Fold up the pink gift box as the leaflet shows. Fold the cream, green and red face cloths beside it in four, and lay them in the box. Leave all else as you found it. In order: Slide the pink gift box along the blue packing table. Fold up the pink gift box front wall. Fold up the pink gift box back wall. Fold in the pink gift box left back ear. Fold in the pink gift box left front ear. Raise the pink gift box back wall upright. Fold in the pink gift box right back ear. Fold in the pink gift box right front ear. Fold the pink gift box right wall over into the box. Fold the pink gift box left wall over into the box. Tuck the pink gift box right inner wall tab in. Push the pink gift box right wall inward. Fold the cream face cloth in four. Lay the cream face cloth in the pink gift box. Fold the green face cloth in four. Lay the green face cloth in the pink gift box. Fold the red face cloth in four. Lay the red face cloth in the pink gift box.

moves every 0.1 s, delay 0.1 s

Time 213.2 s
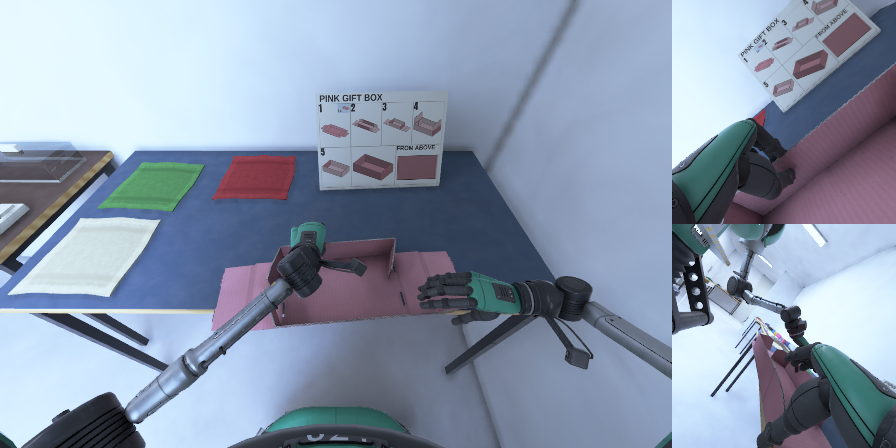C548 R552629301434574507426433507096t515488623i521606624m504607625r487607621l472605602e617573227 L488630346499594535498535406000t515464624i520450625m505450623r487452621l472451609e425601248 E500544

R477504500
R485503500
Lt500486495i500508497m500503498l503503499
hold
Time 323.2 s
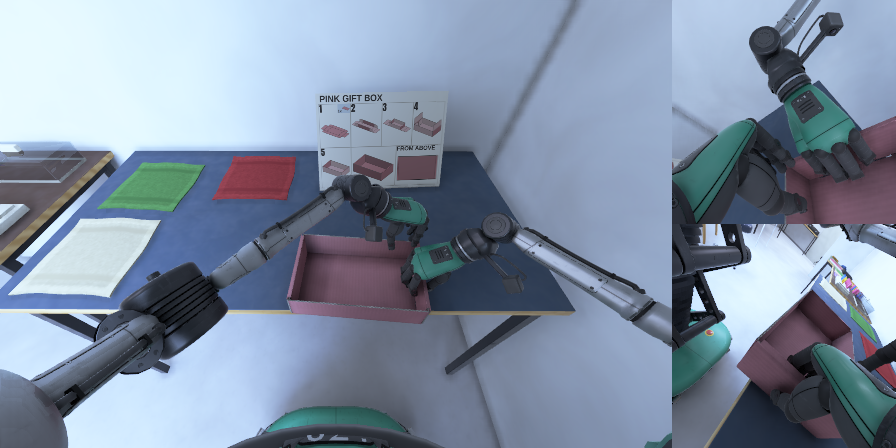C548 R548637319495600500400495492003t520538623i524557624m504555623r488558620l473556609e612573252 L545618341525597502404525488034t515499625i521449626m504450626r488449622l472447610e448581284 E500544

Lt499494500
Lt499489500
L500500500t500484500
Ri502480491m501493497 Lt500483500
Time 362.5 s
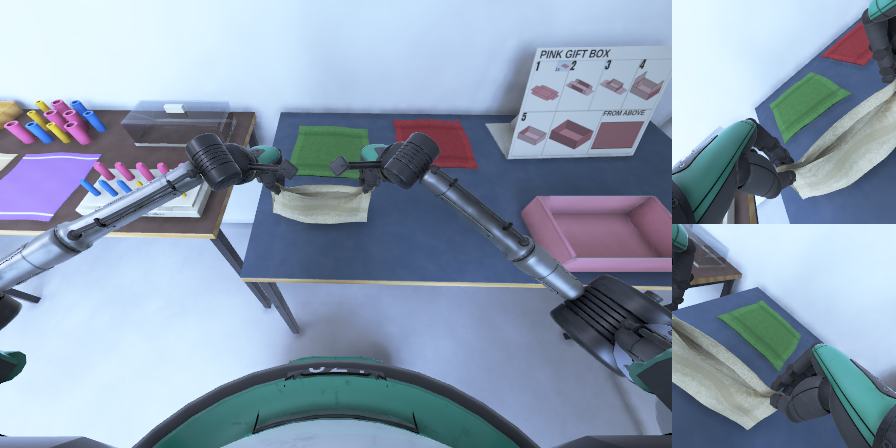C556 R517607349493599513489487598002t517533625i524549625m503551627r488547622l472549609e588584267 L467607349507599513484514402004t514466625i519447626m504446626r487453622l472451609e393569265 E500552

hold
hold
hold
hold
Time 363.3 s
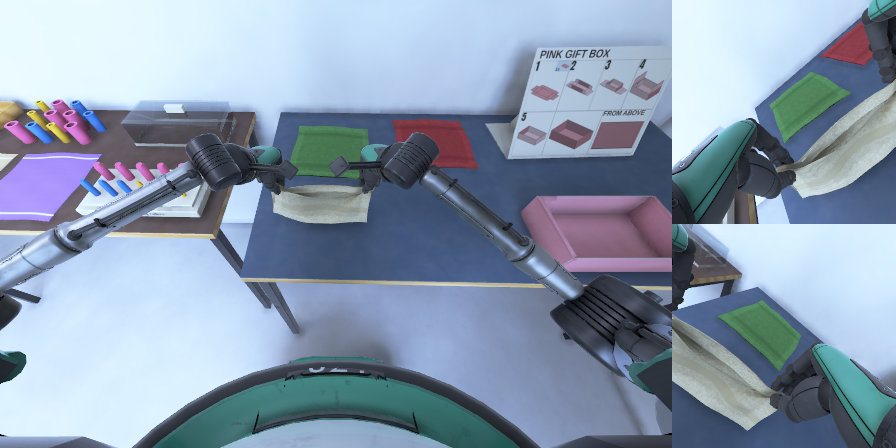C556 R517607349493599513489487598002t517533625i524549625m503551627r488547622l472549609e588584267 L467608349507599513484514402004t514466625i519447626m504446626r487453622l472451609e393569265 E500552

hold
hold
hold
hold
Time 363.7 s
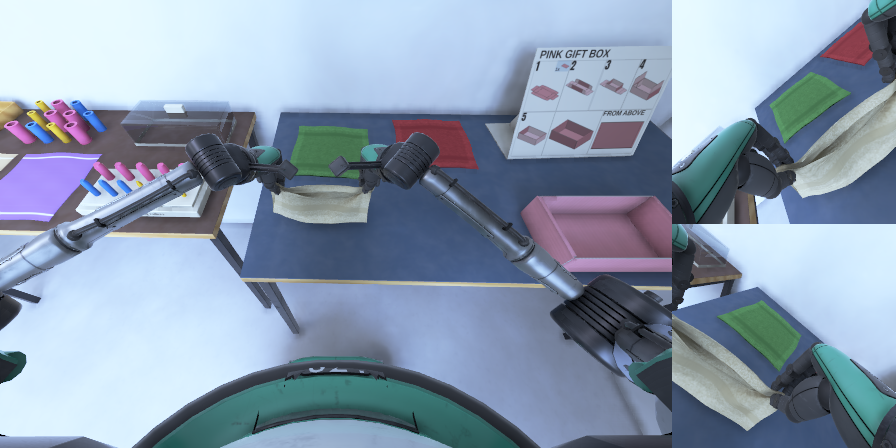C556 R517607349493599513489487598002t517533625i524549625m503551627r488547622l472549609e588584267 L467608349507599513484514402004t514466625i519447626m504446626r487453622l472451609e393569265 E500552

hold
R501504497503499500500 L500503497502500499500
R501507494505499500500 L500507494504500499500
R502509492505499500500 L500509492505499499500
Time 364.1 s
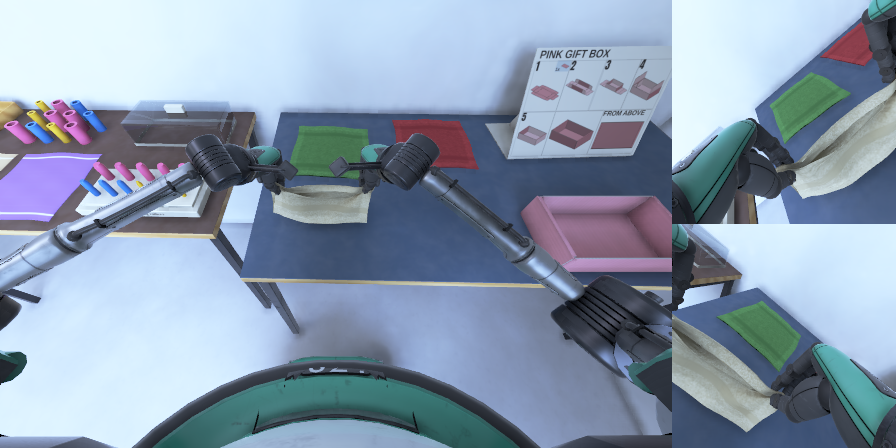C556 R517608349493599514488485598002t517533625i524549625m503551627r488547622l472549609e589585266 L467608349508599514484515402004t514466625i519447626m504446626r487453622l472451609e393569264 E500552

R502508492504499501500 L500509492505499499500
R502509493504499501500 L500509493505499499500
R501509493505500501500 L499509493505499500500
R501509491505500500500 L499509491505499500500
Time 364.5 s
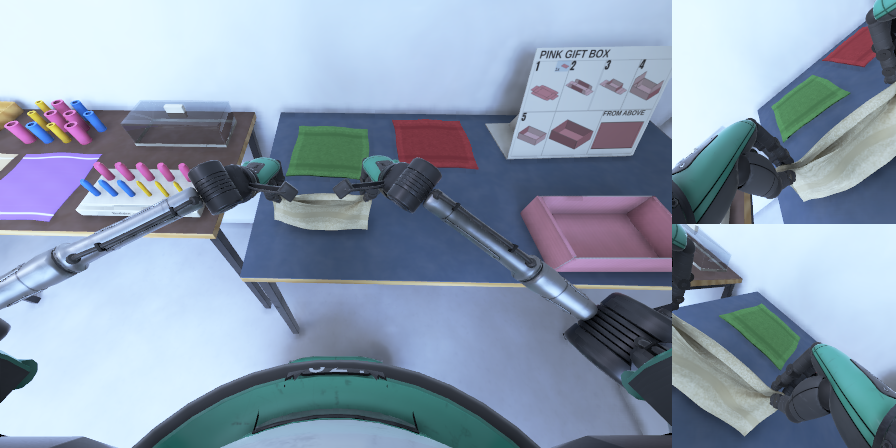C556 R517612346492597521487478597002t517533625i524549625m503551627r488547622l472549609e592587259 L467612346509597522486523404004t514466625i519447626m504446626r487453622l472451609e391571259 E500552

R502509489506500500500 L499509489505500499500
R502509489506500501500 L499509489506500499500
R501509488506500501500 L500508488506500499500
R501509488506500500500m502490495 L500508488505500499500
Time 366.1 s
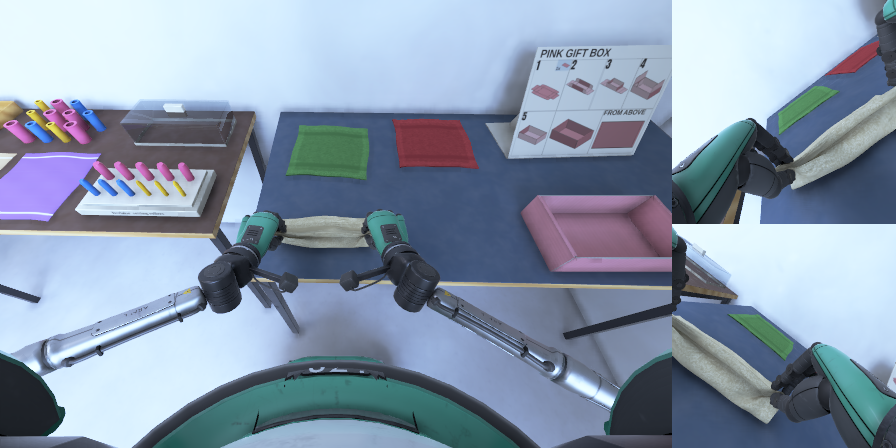C556 R519628327488587547488451587002t517534625i524550625m503552627r488547622l472549609e598590234 L467628327512587548487549414004t514465624i519445626m504445626r487453622l472451609e388576238 E500552

R501509490502500500500t500524491 L500509490502500500500
R501508491503500501500 L501508490502500500500
R501508490 L501508490502500500500
R501508489501500500500 L500508489
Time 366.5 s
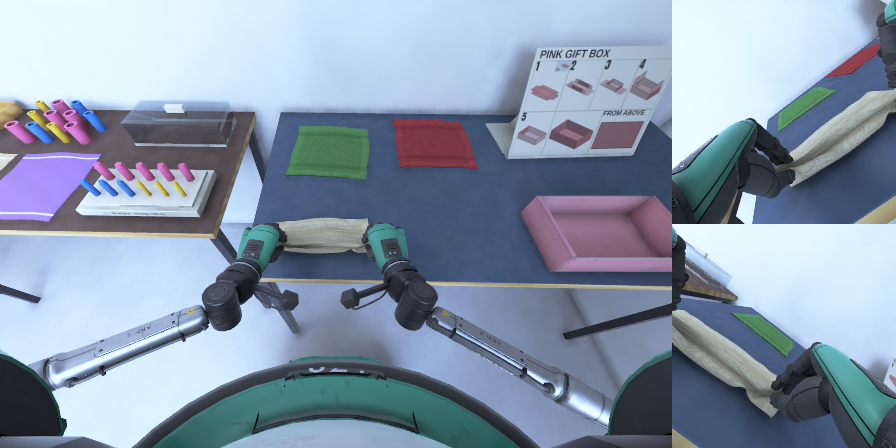C556 R519631324488585551489448585002t517534625i524550626m503552628r488547622l472549609e598590230 L468631324513585550487552415004t514464624i519445627m504445626r487453622l472451609e388577236 E500552

R500507488 L500508489
R500505492 L499504493
L499501497
L500500500
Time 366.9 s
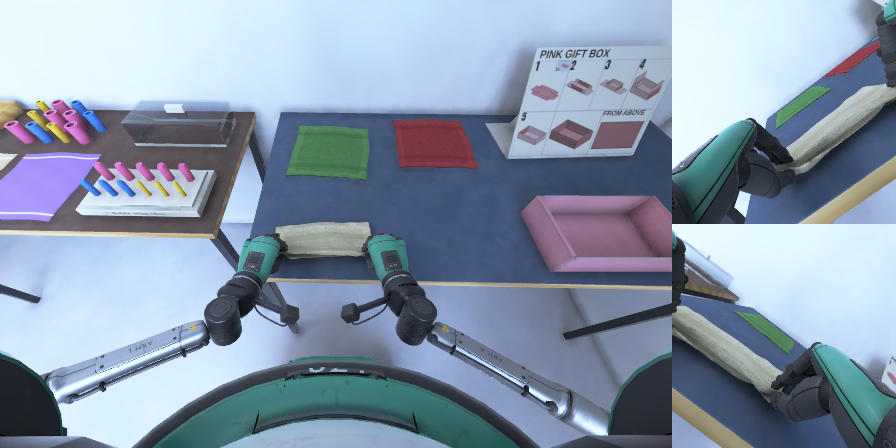C556 R519634319488585552489447584002t517534625i524550626m504552627r488547622l472549609e598590227 L468634320513585551487553416004t514464624i519445627m504445626r487453622l472451609e388578233 E500552

hold
Rm501490495r500501500
R500499500t499515495i497495498m501498497r499508501l498506501 L499499500t502486495i501507497m500501498r500493501l498493501
R500498500t498497499i498511501m500510498r499520502l498518502 L499498500t501504499i502491499m500489499r499480502l498482502
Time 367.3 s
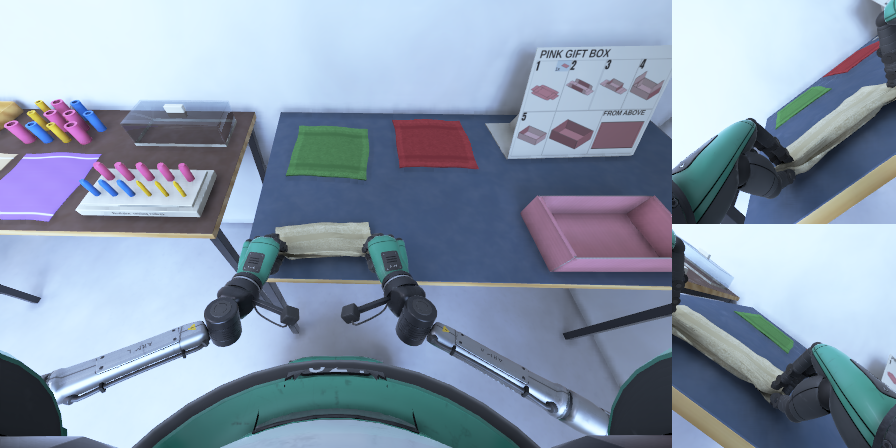C556 R519634319488585551489447584002t517534625i524550626m503552627r488547622l472549609e598590227 L468634319513585551487553416004t514464624i519445627m504445626r487453622l472451609e389578233 E500552

R500498500t498485500i498522501m500520499r499529502l499525500 L500497500t501517500i501482500m500481500r500475500l500476500
R501498499t499481500i499524500m500523500r500521500l501518499 L500497499t500520500i500480498m501484499r501483499l502479499
R500497498i499517499m500516499r501509498l502512498 L500497498m500488500
R500497497t500494500m500506499r501503498l502507499 L500497497t500506500i500494499m500495499r500494499l501494499
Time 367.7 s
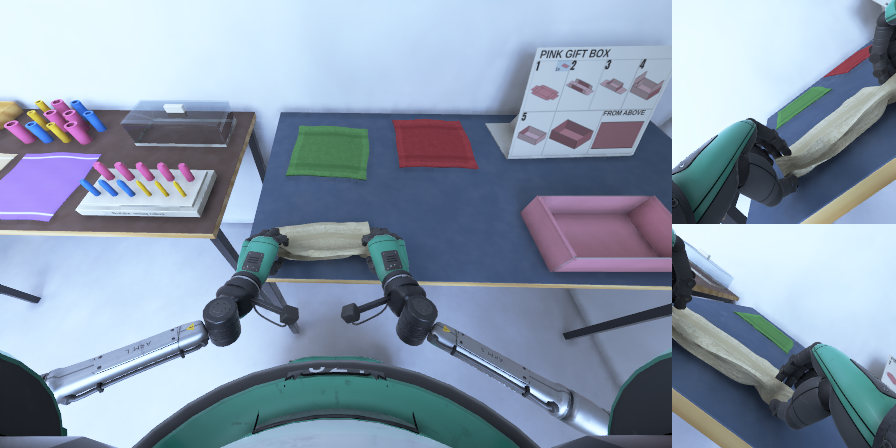C556 R519633319488585551489447584032t515523625i522569627m504570626r487574624l471572610e598590227 L468633319513585551488553416034t515478624i521429626m504428626r487429622l472427610e388578233 E500552

R500497495t500499500 L501497495t500501500i500499500m500498500
R500497493l500502500 L501497493
R499495491 L500496490r500499500
R499493489 L500493489
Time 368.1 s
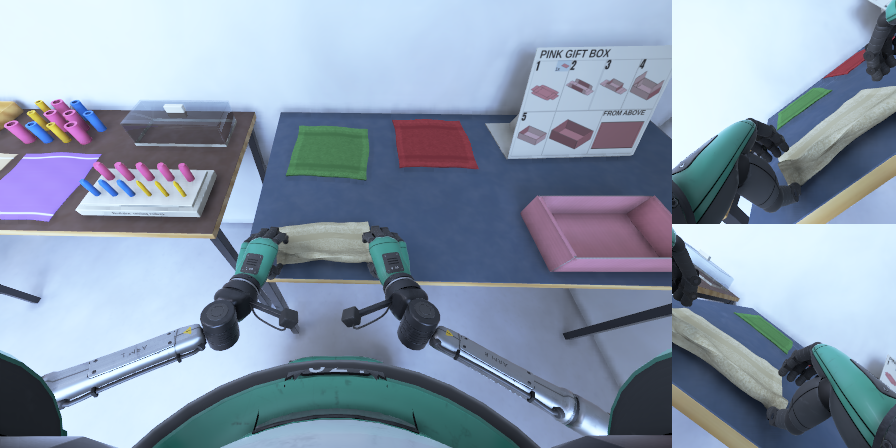C556 R519632317488585551489447584044t515517625i521576626m504576625r488577622l473579609e599589225 L468632317513585551487553416045t515483624i521423625m504423625r487423622l473422609e387576232 E500552

R500488489 L500488490
R500484491500499500500 L499484491
R502484499497495499500 L495483497497501500500
R503485506494491497500 L490483503495503501500
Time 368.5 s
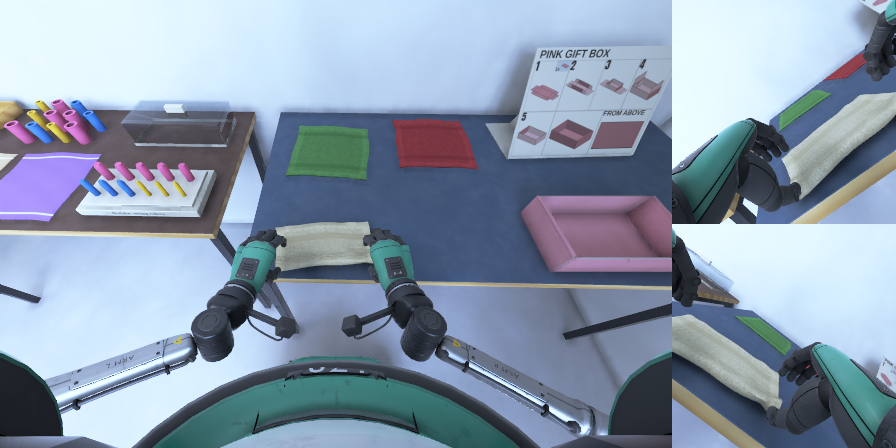C556 R519627313487585551487448584044t515517625i521576626m504576625r488577622l473579609e603586225 L467627313513585551488552416045t515483624i521423625m504423625r487423622l473422609e384572231 E500552

R504485510492489497500 L488483507493504501500
R504486509492489497500 L488483507493504502500
R503485509492488497500 L489482506493504502500
R503485509492488497500 L488482505493504501500
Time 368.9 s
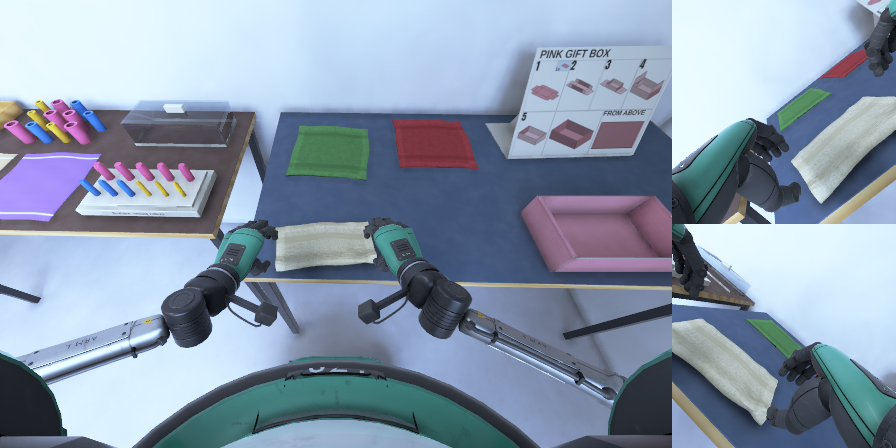C556 R520621315485590541474457586044t515517625i521576626m504576625r488577622l473579609e609581232 L463620314514589543482545412045t515483624i521423625m504423625r487423622l473421609e379564234 E500552

R504486509492489497500 L488483505493504501500
R503487508493490498500 L489484506494504501500
R502491505495493499500 L493490504496503501500
hold
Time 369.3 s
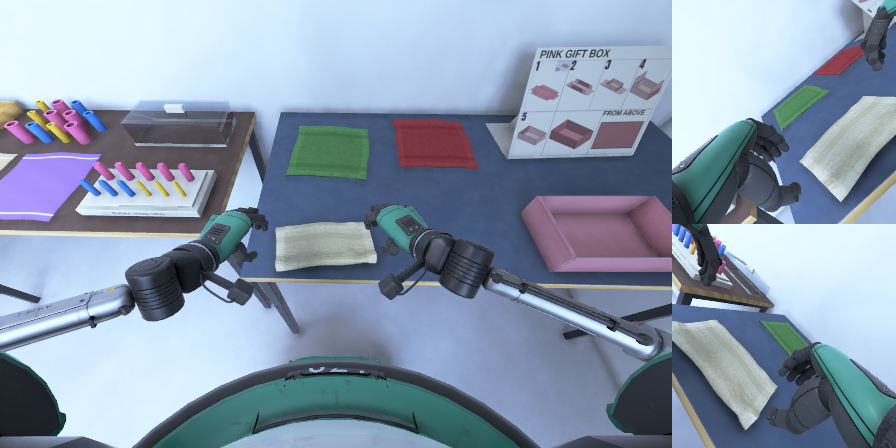C556 R522615319483595527456468584044t515517625i521576626m504576625r488577622l472579609e615571243 L458613317514594532476535410045t515483624i521423625m504423625r487423622l473421609e374551237 E500552

hold
hold
R495502501500494498500t500498500i500502500m500502500r500503500l500503500
R490503503499487497500t500492500i500508500m500508500r500508500l500508500
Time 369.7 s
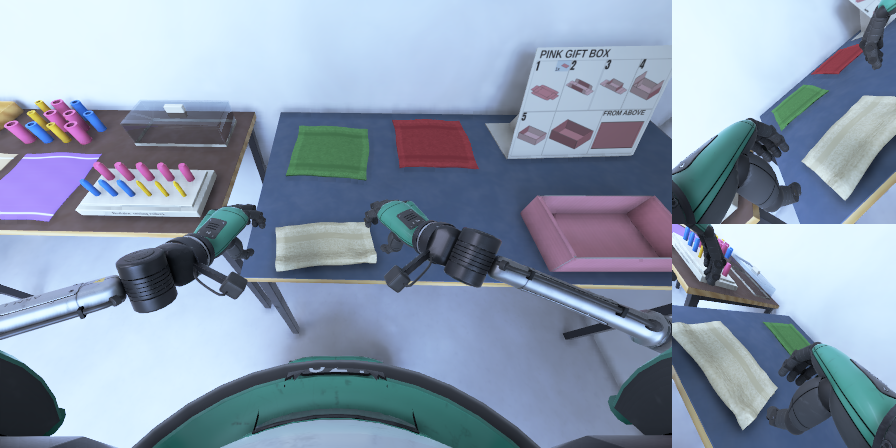C556 R522615319483595525455470584045t515517625i521576626m504576625r488577622l472579609e615570244 L457612317514594532475534409045t515483624i521423625m504423625r487423622l473421609e374551237 E500552

R487504505498485496500t500488500i500513500m500513500r500512500l500510500
R487504505498485496500
R488503504498484497500
R488503504498484497500r500502500l500502499
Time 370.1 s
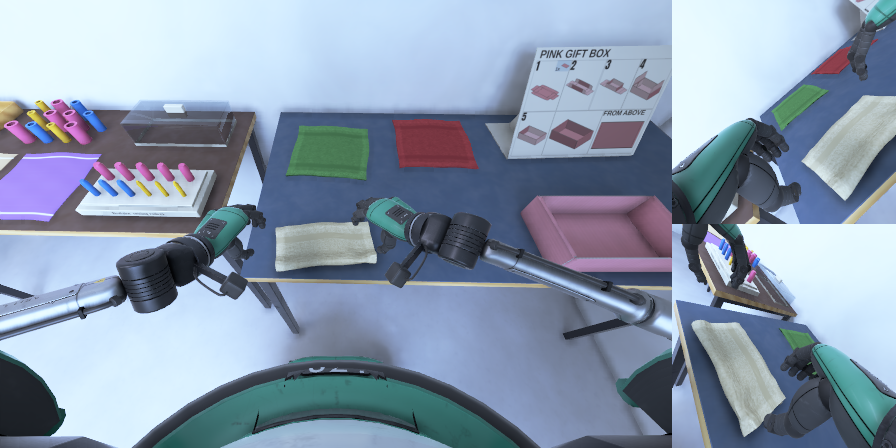C556 R516617321484597519435475572068t515506625i521589626m504589625r488589622l472590609e614569252 L458613317514594532475534409045t515483624i521423625m504423625r487423622l473421609e374551237 E500552

R488503504499485496500e495493522
R487503504499485496500
R488503504498485496500
R488504503498485497500
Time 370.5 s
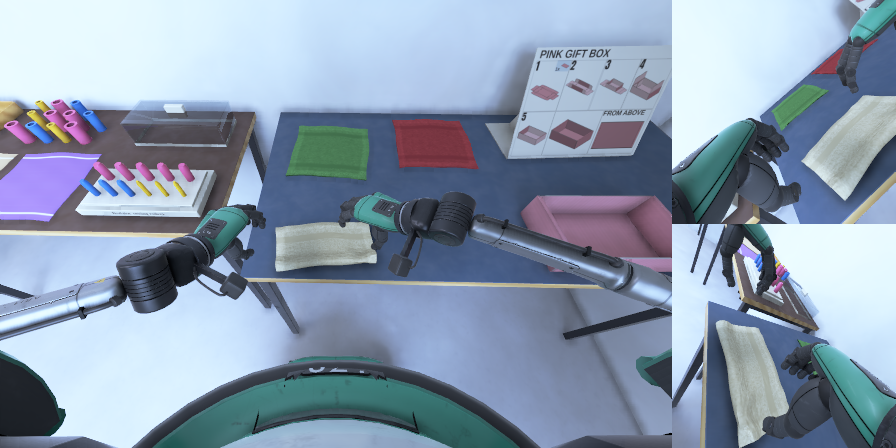C556 R511619322485598514419480556070t515504625i521589626m504590625r488590622l473588609e610566262 L457613317514594532475534409045t515483624i521423625m504423625r487423622l473421609e374551237 E500552

R488504504498485497500
R487504504498484496500
R487504504498484496500
R488504504499485496500
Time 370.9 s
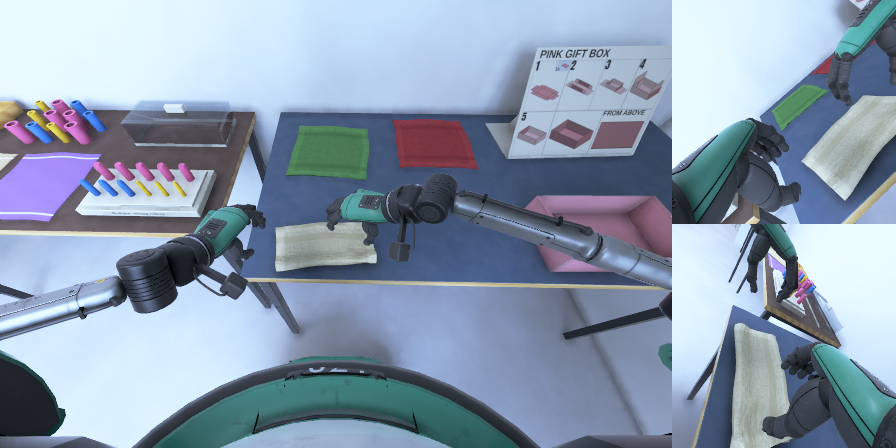C556 R506621324488599508408487536070t515504625i521589626m504590625r488590622l473588610e605566270 L457613317514594532475534409045t515483624i521423625m504423625r487423622l473421609e374551237 E500552

R488503504499485496500
R487503504498485496500
R487504503498485497500
R487504503498485497500
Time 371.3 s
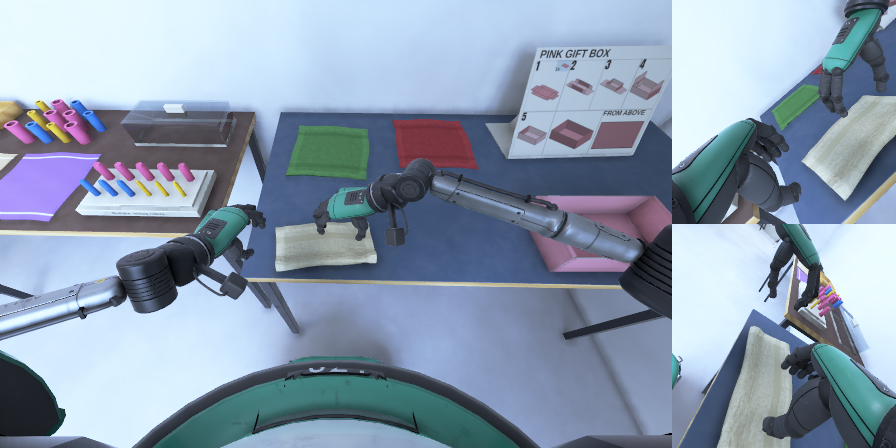C556 R501622325493600504402492517070t515504625i521589626m504590625r488590622l473588610e599566276 L457613317514594532475534409045t515483624i521423625m504423625r487423622l473421609e374551237 E500552

R488504504499485496500
R488505503499486496500
R490510502499491498500
R493515500
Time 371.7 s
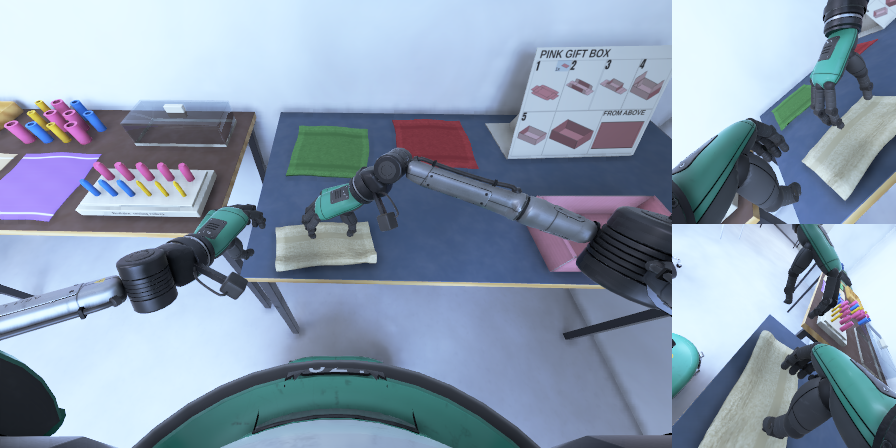C556 R496625326498600500400498494070t515504625i521589626m504590625r488590622l473588610e588568284 L458613317514594532475534409045t515483624i521423625m504423625r487423622l473421609e374551237 E500552

R496519500
R497518500
R498514500
R498509499
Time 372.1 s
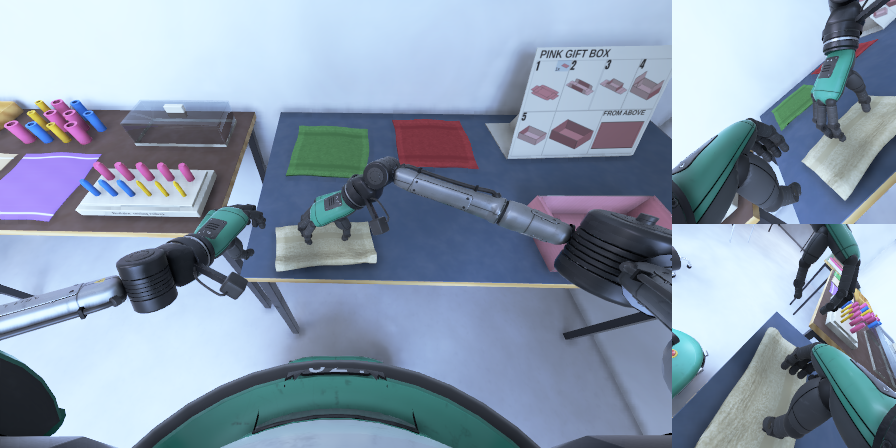C556 R494632326498600500400498493070t515504625i521589626m504590625r488590622l473588610e585571283 L457613317514594532475534409045t515483624i521423625m504423625r487423622l473421609e374551237 E500552

R500507500
R500506500
hold
R500501500
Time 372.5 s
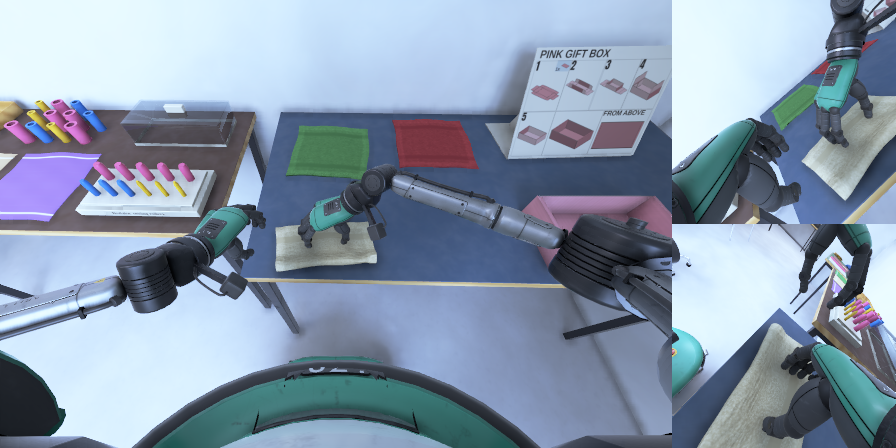C556 R494635326498600500400498493070t515504625i521589626m504590625r488590622l473588610e585572283 L458613317514594532475534409045t515483624i521423625m504423625r487423622l473421609e374551237 E500552

hold
hold
R501503500500500499500t500502500i500499500m500497500r500497500l499500500
R501505500t500505500i500496500m500495500r500495500l499498500
R500504500l499499500
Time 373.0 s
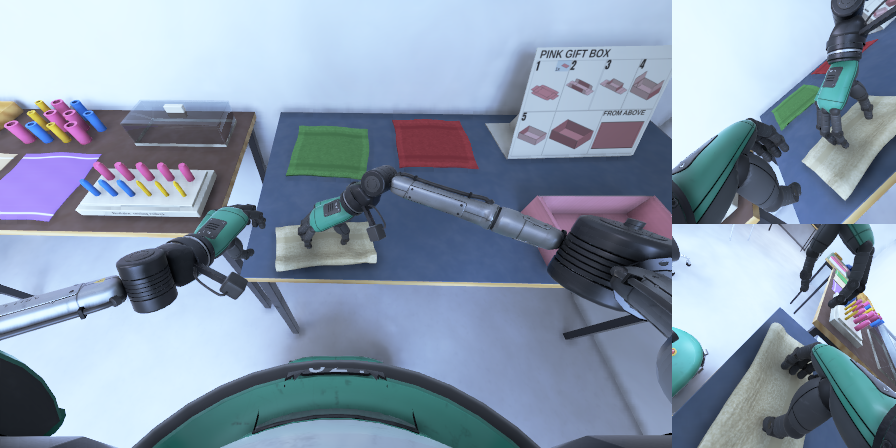C556 R494636326499600500400499493068t515505625i521589626m504588625r488588622l473586610e584572283 L457613317514594532475534409045t515483624i521423625m504423625r487423622l473421609e374551237 E500552

Rt500504500i500496500m500495500r500495500
Rt500504500i500496500m500495500r500495500
Rt500504500i500496500m500495500r500495500l499503498
Rt500505500i500496500m500495500r500495500l499508498
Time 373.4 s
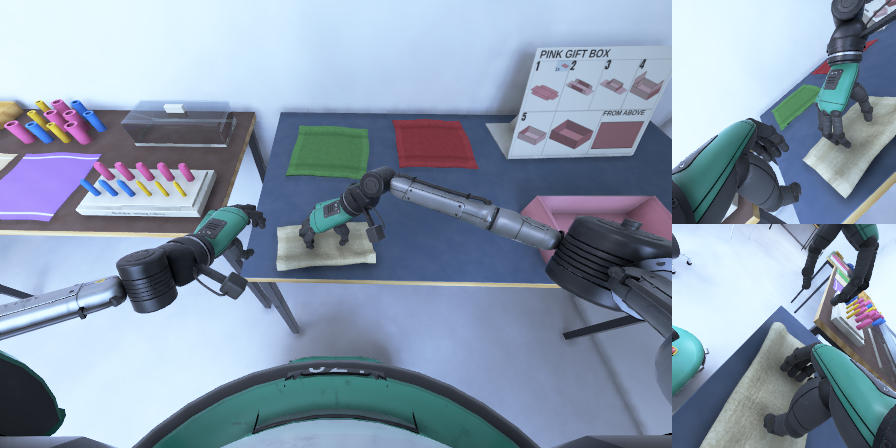C556 R494637327499600500400499493060t515509624i521584626m504583625r488582622l473583611e584572283 L457613317514594532475534409045t515483624i521423625m504423625r487423622l473421609e374551237 E500552

Ri500496500m500495500r500495500
Rt500505500i500495500m500495500r500495500
Rt500505500i500495500m500495500r500495500
Rt500505500i500495500m500495500r500495500
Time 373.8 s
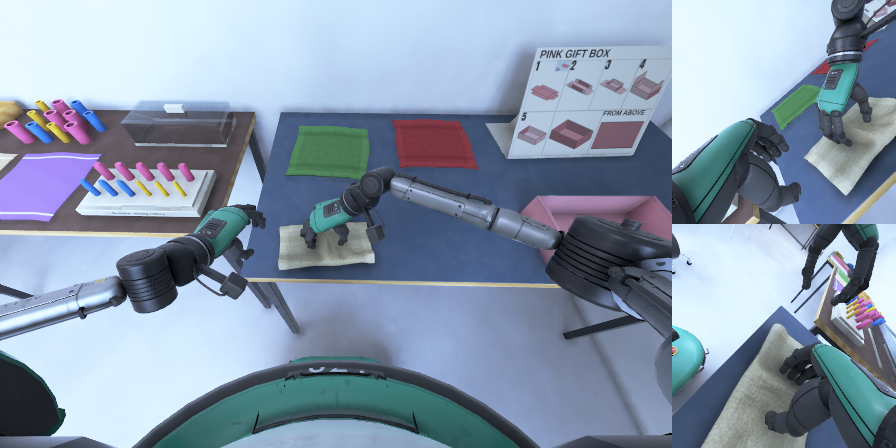C556 R494637327499600500400499493052t515512624i521580626m504578625r488576622l472590609e584572283 L458613317514594532475534409045t515483624i521423625m504423625r487423622l473421609e374551237 E500552

Rt500504500i500495500m500495500r500495500
Rt500504500i500494500m500495500r500495500
Rt500504500i500494500m500495500r500495500
Rt500505500i500494500m500495500r500495500
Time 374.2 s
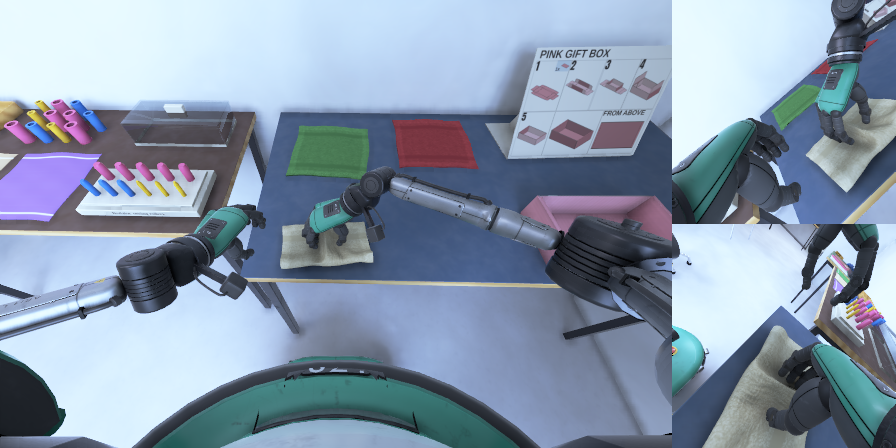C556 R494637327499600500400499493042t515516625i521573626m504572625r488569622l472591609e584572283 L458613317514594532475534409045t515483624i521423625m504423625r487423622l473421609e374551237 E500552

Rt500505500i500494500m500495500r500495500
Rt500505500i500493500m500495500r500495500
Rt500505500i500493500m500495500r500495500
Rt500506500i500493500m500495500r500495500
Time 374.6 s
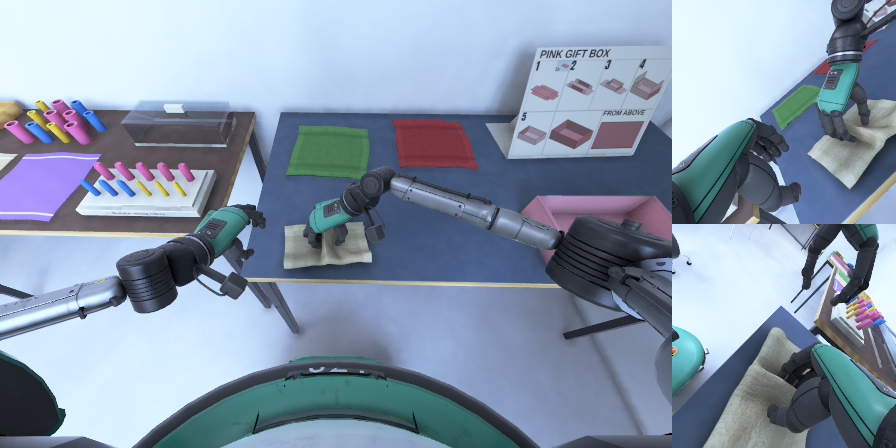C556 R494637327499600500400499493031t515520625i521566626m504566625r488563622l472591609e584572283 L458613317514594532475534409045t515483624i521423625m504423625r487423622l473421609e374551237 E500552

Rt500506500i500493500m500495500r500495500
Rt500506499i500492499m500495500r500494500
Rt500507499i500492499m500495500r500494500
Ri500492499m500495500r500494500
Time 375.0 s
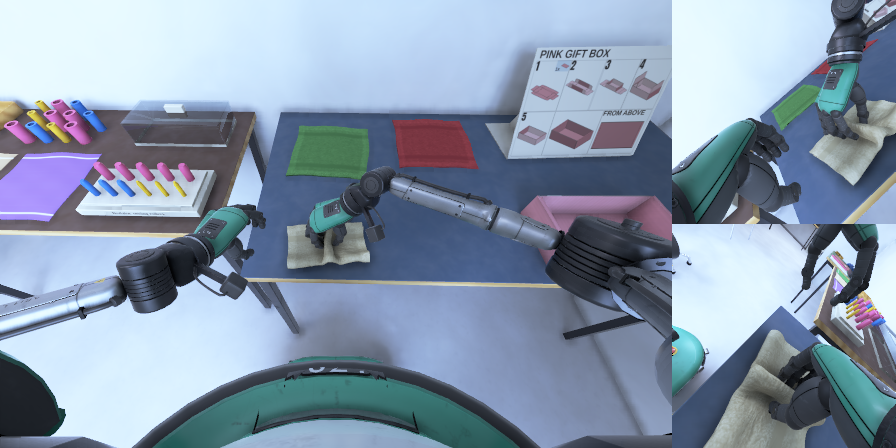C556 R494636327499600500400499493019t515525625i521558626m504560625r488556622l472591609e584572283 L458613317514594532475534409045t515483624i521423625m504423625r487423622l473421609e374551237 E500552

Rt500505500m500495500r500494499
Rt500505500i500493499m500495500r500494499
Rt500506500i500493499m500495500r500495500
Rt500502500i500493499m500494500
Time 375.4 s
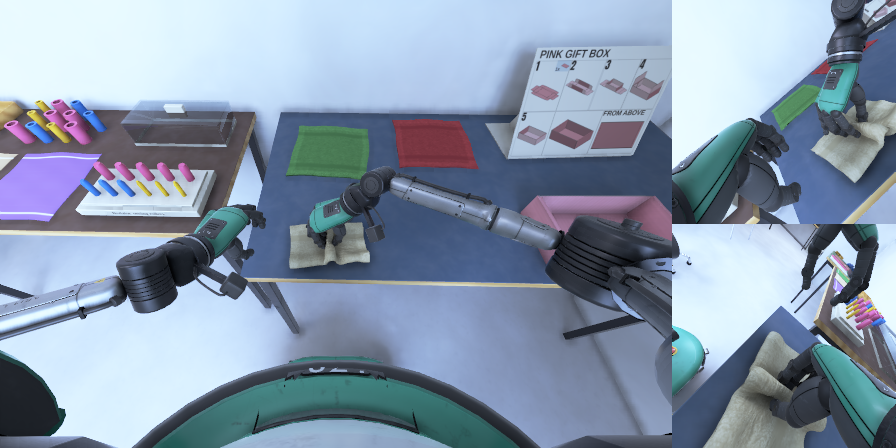C556 R494636327499600500400499493012t515527625i521553626m504554626r488550622l472591609e584572283 L458613317514594532475534409045t515483624i521423625m504423625r487423622l473421609e374551237 E500552

R501502499t500502499i500495499m500494500
Rt500507499i499496499m501498499
Rt501517496i499492497m501497497
Rt502525493i498489496m501496497l501499500
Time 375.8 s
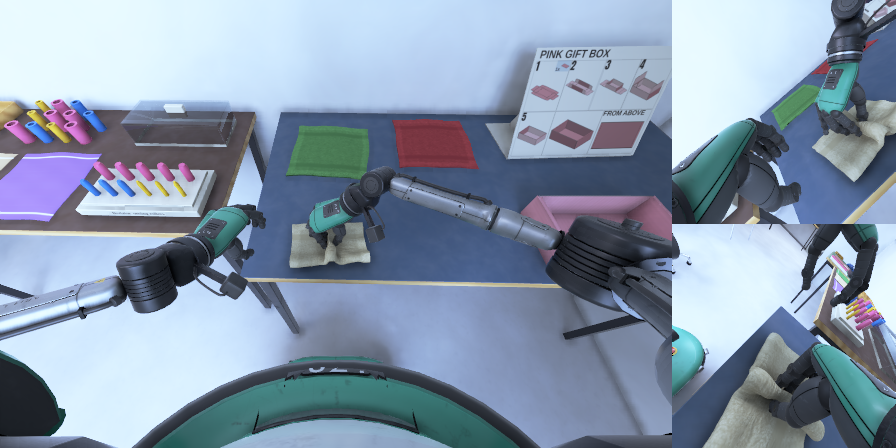C556 R494636326499600500400499493010t515526625i521551626m504551626r488548622l472591609e584572283 L458613317514594532475534409045t515483624i521423625m504423625r487423622l473421609e374551237 E500552

Rt503528491i498486495m500494497
Rl500499500
Rt503526491l500498501
hold
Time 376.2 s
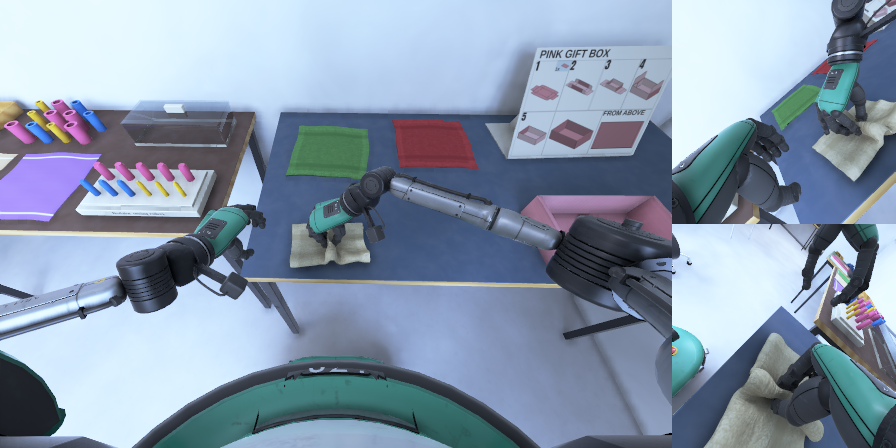C556 R494636326499600500400499493007t514529625i519550625m503551626r488548622l473589609e584572283 L457613317514594532475534409045t515483624i521423625m504423625r487423622l473421609e374551237 E500552

R501499500
R501495500l500501500e502495503
R500493501m501493496r500499499
R500491501
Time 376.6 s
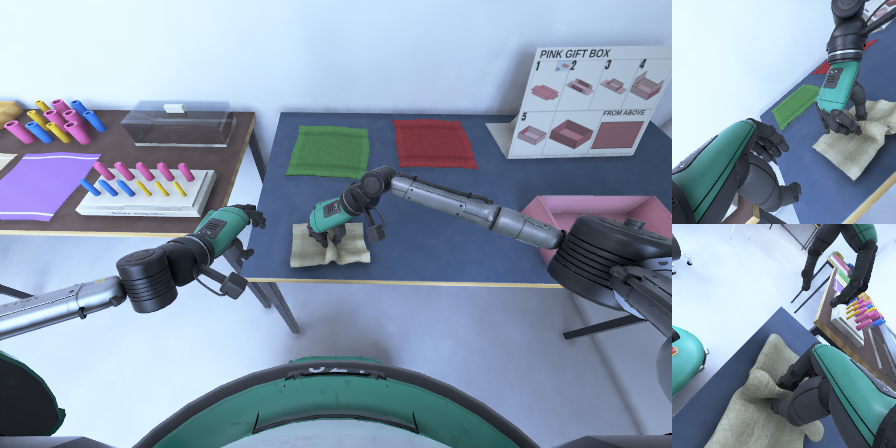C556 R494635326499600500400499493006t514529625i519550625m503551626r488548622l472588610e585570284 L458613317514594532475534409045t515483624i521423625m504423625r487423622l473421609e374551237 E500552

R500487500
R501483500i500487495m501493497
R501481500500501501500
R500481501
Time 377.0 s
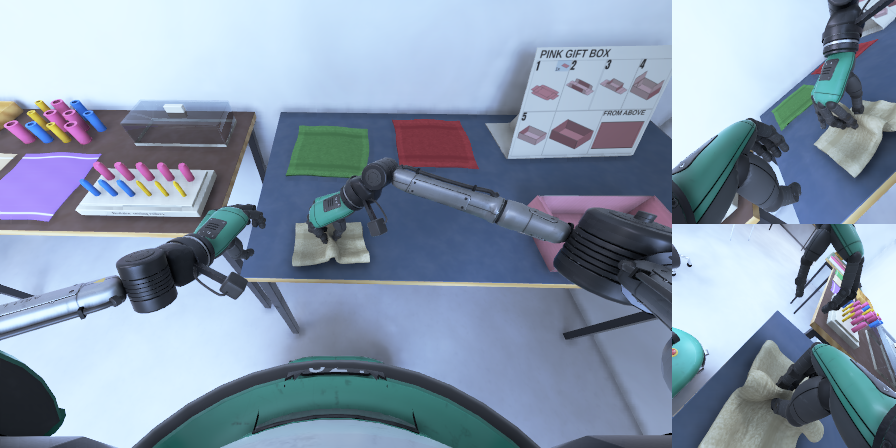C556 R494629326499600500400499493006t513529625i519550625m503551626r487548622l472588609e587568284 L458612317514594532475534409045t515483624i521423625m504423625r487423622l473421609e374551237 E500552

R500481501500501501500
R500481501
R501481501500501501500
R500481501500501501500
